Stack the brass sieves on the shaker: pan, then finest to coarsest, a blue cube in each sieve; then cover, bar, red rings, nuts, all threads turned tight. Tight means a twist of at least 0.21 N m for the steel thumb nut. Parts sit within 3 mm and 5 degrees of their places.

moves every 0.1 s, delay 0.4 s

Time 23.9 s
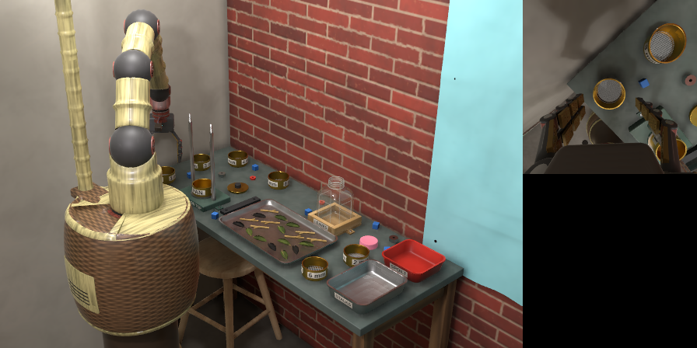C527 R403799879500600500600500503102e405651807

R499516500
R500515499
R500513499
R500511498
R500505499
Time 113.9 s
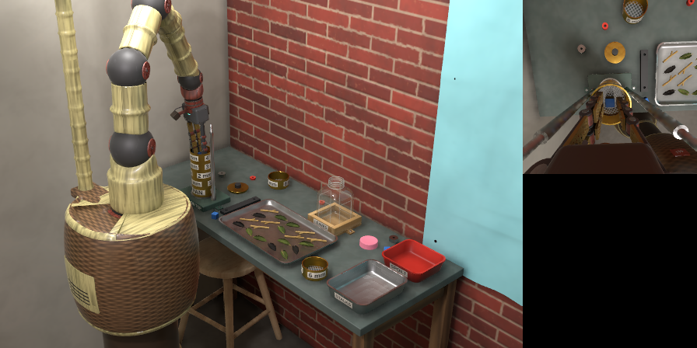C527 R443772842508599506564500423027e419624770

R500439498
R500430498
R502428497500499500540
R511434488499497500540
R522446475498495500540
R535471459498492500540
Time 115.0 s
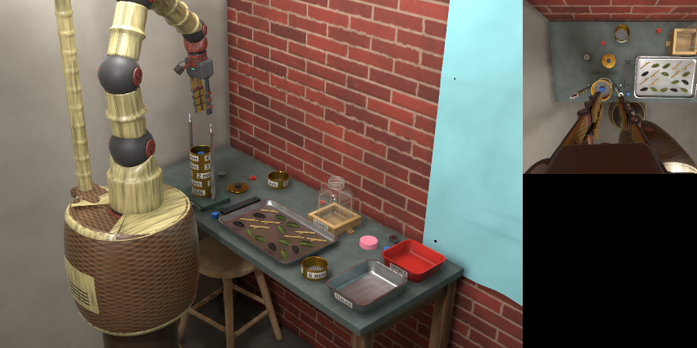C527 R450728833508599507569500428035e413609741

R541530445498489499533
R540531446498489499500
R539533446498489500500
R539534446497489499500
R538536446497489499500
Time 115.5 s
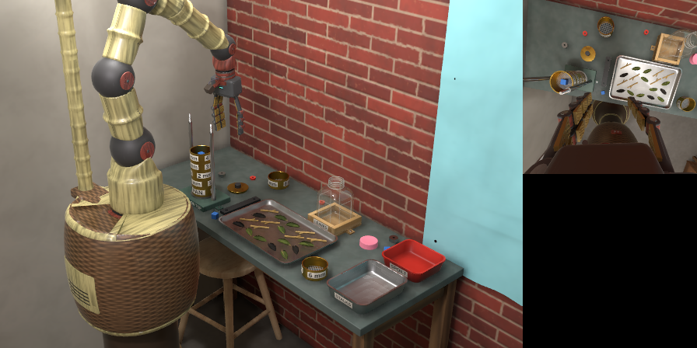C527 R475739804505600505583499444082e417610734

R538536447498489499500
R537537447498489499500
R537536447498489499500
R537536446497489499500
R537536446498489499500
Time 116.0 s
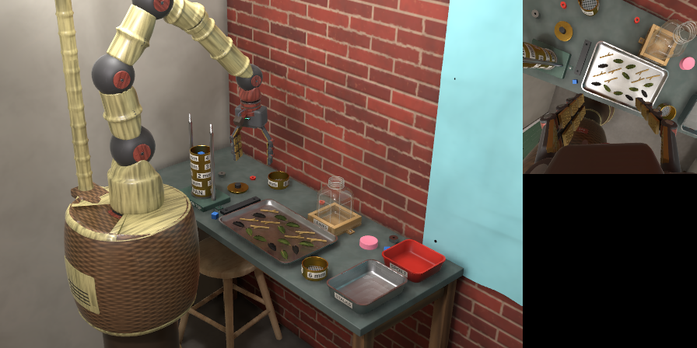C527 R494756779503600504592499461102e430614736

R536537447498489500500
R536536447498489500500
R537536448497489500500
R536536448497490499500
R535535450498490499500
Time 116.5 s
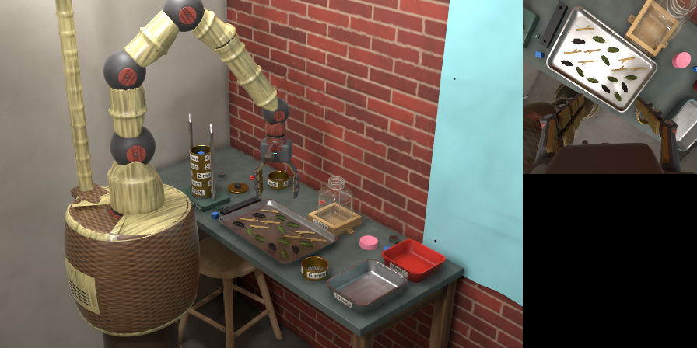C527 R513774753501600503598499479102e452624733

R532532453498490499500
R524525464498492499500
R516516476498495499500
R507507488
R501502495499499499500
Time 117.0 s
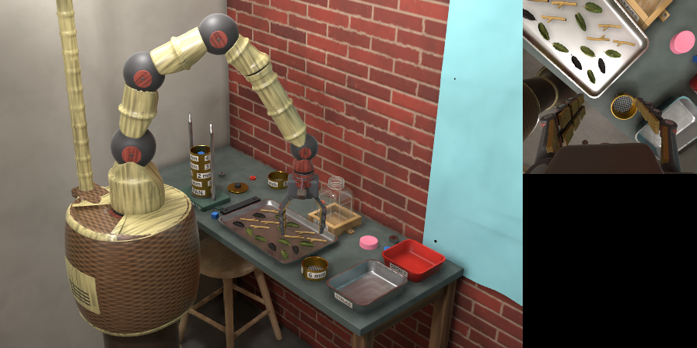C527 R532792728500600502600501497102e473638723

hold
hold
hold
hold
hold
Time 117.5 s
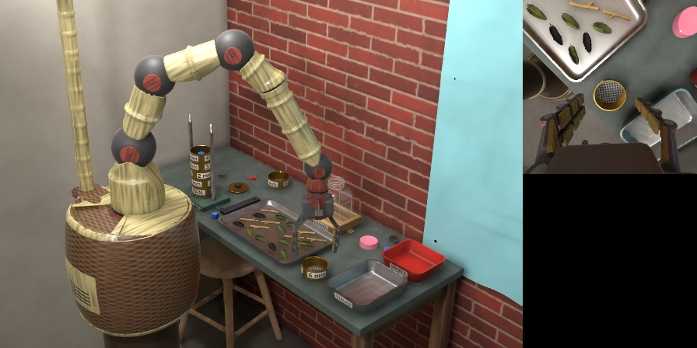C527 R538799720500600500600500504102e478643720

R498498501
R498498502
hold
hold
hold
R499508499
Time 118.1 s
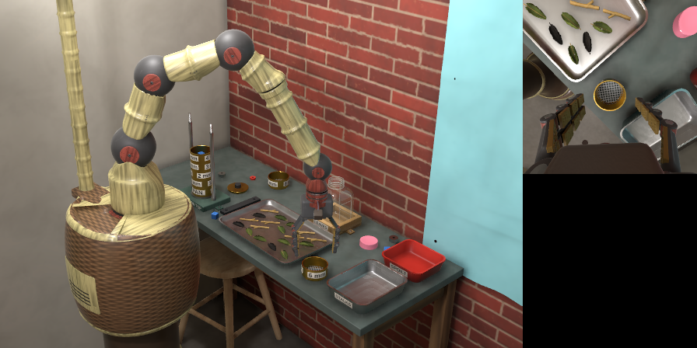C527 R538799720500600500600500504102e478643720

R499518498
R499524498
R500522499
R499519500
R498516500
R498509500
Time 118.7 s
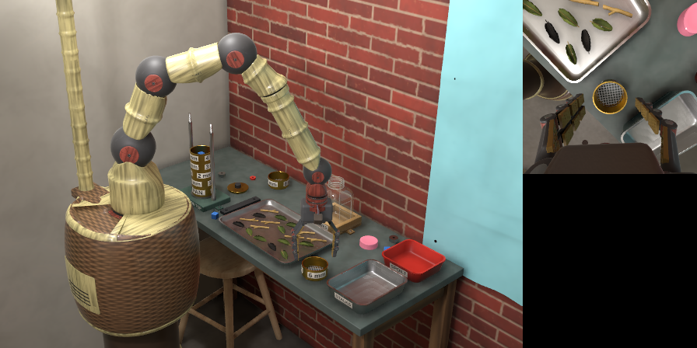C527 R538805719500600500600500504102e481647720

hold
hold
R499498500500500500466
hold
hold
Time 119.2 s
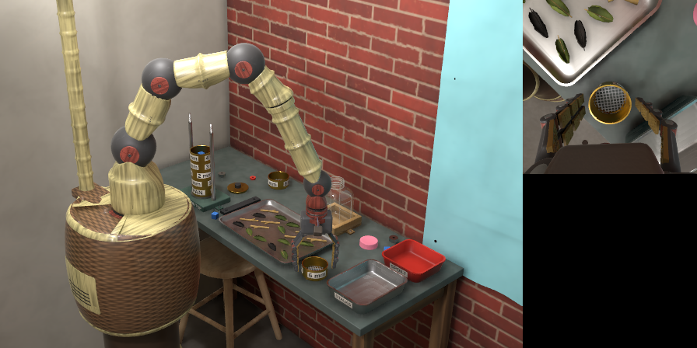C527 R538812719500600500600500504102e485652720

hold
hold
hold
hold
hold
hold
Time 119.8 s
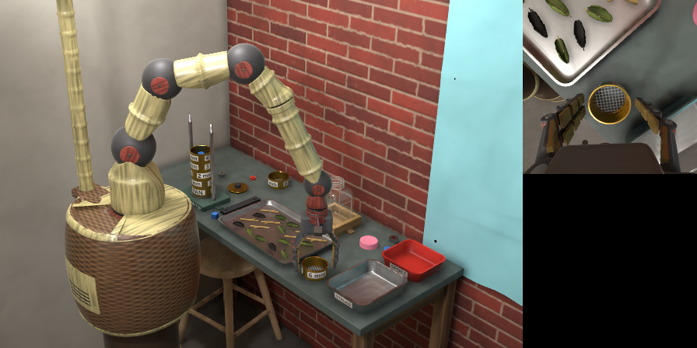C527 R538812719500600500600500504096e485652720

hold
hold
hold
hold
hold
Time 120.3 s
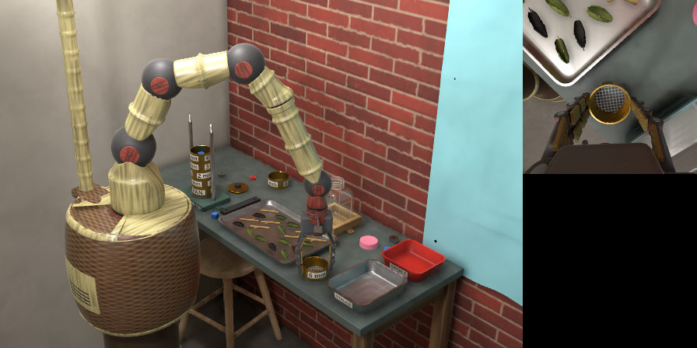C527 R538812719500600500600500504079e485652720

R498486500
R498474500
R499459501
R496454503
R493452508
R487454514
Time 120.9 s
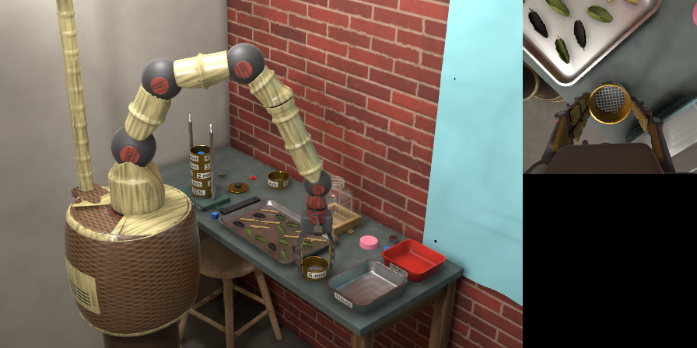C527 R538810719500600500600500504079e482649720

R478457526
R470458537
R463462546
R460465549
R459467550
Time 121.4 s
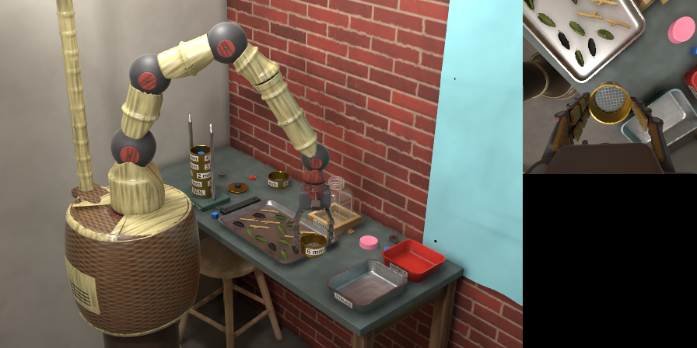C527 R535788723501600500600499503079e468633723

R459468551
R459468551
R458468551
R458467551502500501500
R458467551
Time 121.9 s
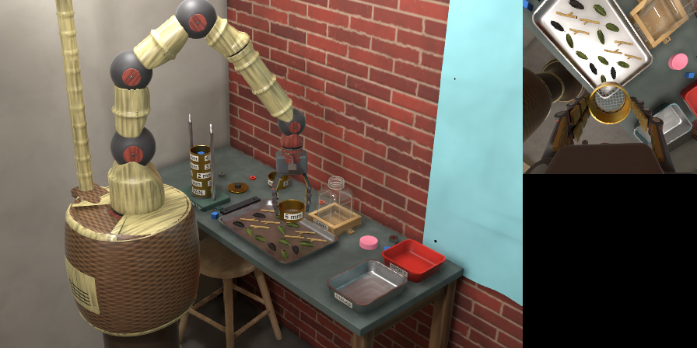C527 R516770746501600499600499503079e447621732

R458468551
R459468551
R460468551
R460468551
R459468551
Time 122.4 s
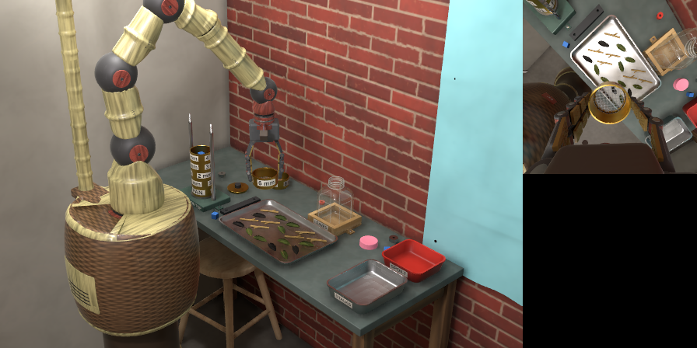C527 R498756769501600499600499503079e430614735

R459468551
R459467551
R460468550
R460468551
R460469551
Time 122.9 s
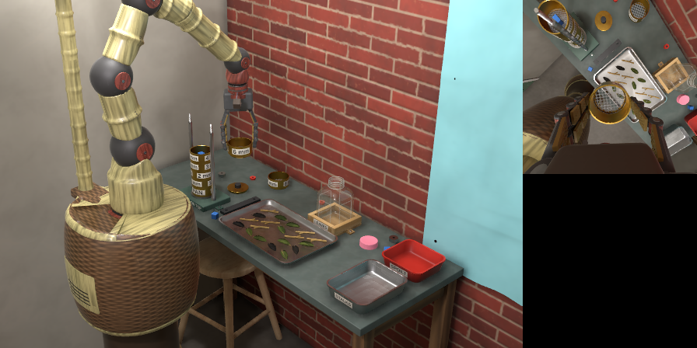C527 R477741794501600499600499503079e417610734

R459469552
R460474551
R466490548
R476509541
R488531525
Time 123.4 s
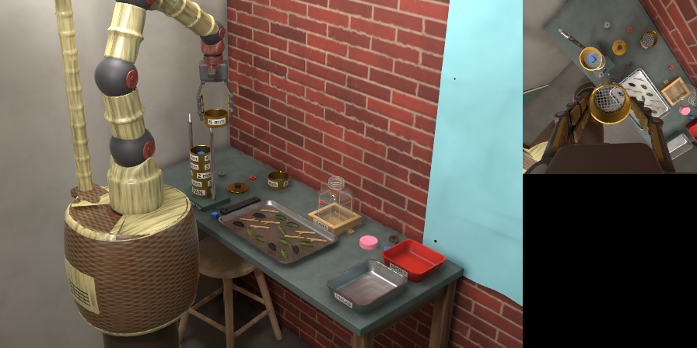C527 R455724822501600499600499503079e413608739

R498544511
R501552500
R501551498
R500552498
R500550499
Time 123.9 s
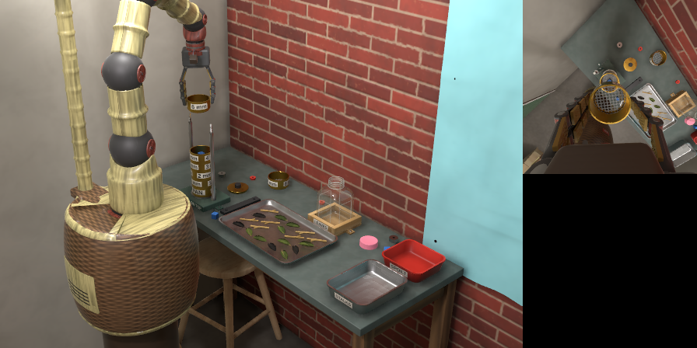C527 R442728842500600499600500504079e415612753

R500542499
R500529499
R500514498
hold
hold
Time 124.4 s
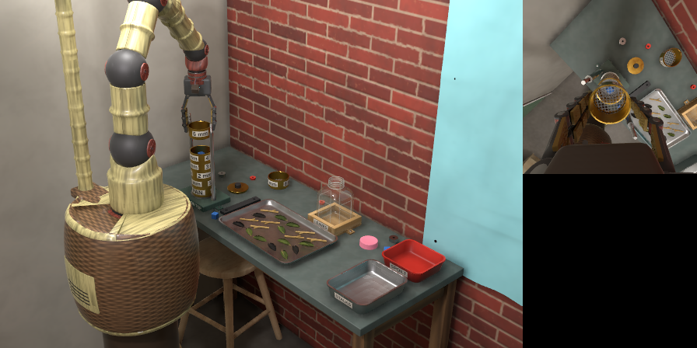C527 R442754842500600499600500503079e419619765

hold
hold
hold
hold
R501498497
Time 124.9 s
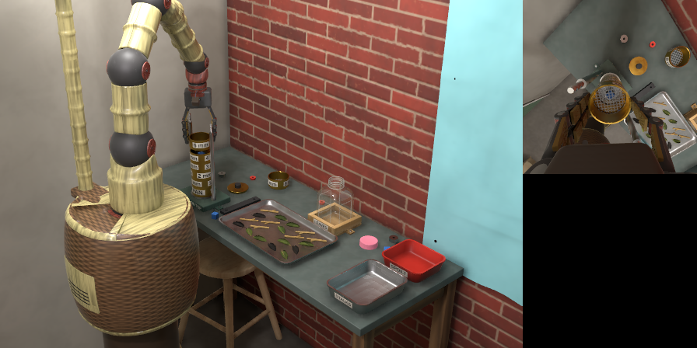C527 R442760842500600500600500503079e419620766

hold
hold
hold
R500503499
R501508499
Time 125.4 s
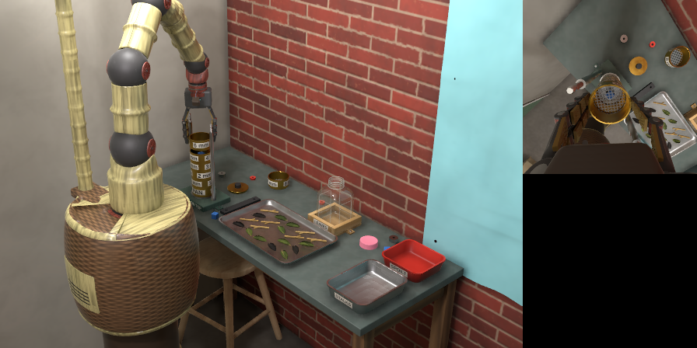C527 R443760842500600500600500503079e419620766

R501511498
R500508498
R499504498
hold
hold
R500498499
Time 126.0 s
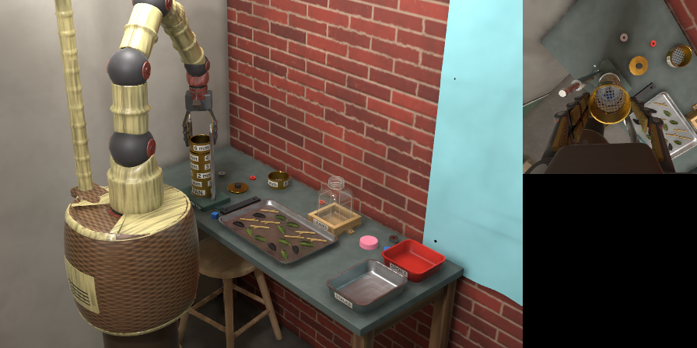C527 R443763842500600500600500503079e420622768

hold
hold
R500498498
R500498498500500500513
hold
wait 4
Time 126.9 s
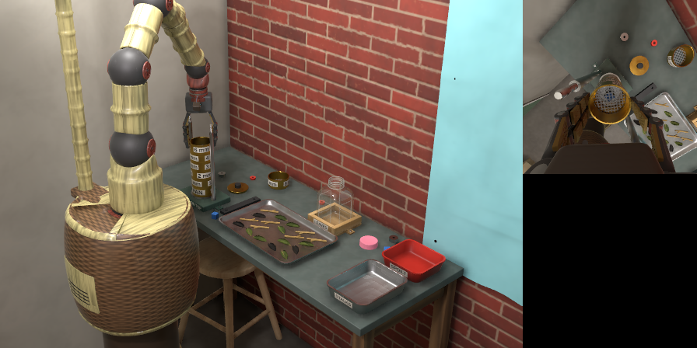C527 R443764842500600500600500503079e420622769

hold
hold
hold
hold
R500489498
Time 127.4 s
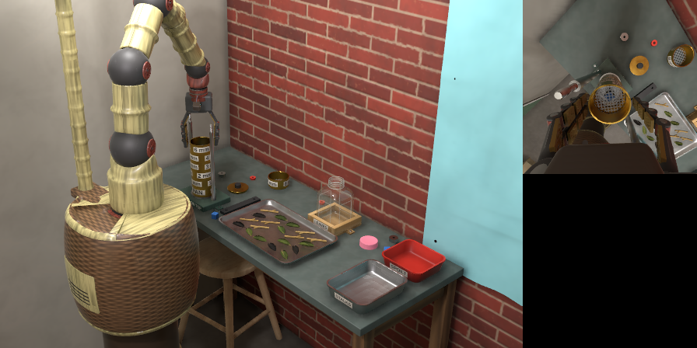C527 R443764842500600500600500503092e420622769

R500477498
R500458499
R500445498
R501435497500499500500
R502439491500497500460
R508469476500489500460
R513505460499482500460
R516535453499478500500
